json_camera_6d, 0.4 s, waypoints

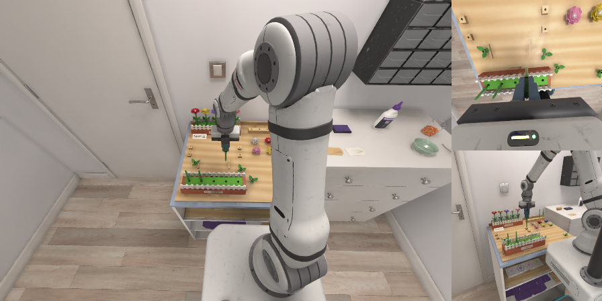R -1 -10 745, 1 63 78, 100 1 -2, 7. Base. Head 2 51. Camera 793, 0 -63 -78
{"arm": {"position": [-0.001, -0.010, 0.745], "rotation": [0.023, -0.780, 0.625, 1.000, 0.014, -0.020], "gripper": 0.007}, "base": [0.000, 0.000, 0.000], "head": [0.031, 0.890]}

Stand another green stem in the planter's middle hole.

{"arm": {"position": [-0.057, 0.060, 0.727], "rotation": [0.022, -0.778, 0.628, 1.000, 0.015, -0.016], "gripper": 0.000}, "base": [0.000, 0.000, 0.000], "head": [0.029, 0.888]}
